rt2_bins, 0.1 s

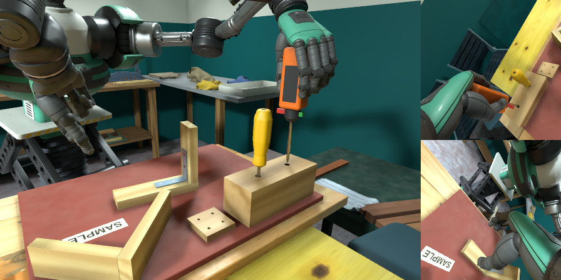R 427 -166 159, 11 35 -93, -95 31 0, 72, tips 15 3 124, 24 90 125, 6 90 125, -10 40 66, -21 39 59. L 692 110 236, 5 8 -100, -72 69 2, 28, tips 37 -31 122, 18 -79 125, 3 -69 125, -13 -68 122, -28 -71 109. Base. Camera 862 -392 312, -55 76 -33, 81 59 0

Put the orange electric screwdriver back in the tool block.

0 128 128 128 128 128 128 64 128 128 128 128 128 128 128 128 128 128 128 128 128 128 128 128 128 124 128 128 128 221 128 128 128 128 128 128 128 128 128 128 128 128 128 128 128 128 128 128
